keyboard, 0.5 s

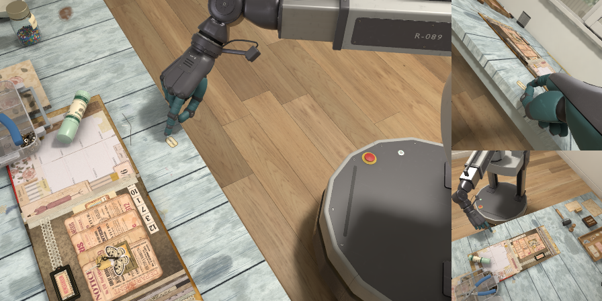R -81 720 595, -13 98 -15, -65 -19 -73, 0, tips 33 78 94, 29 110 116, 5 29 74, -8 26 68, -19 28 65. Camera 1472, 0 82 58, 100 0 0

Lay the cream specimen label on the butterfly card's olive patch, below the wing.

> d3 f13 s13
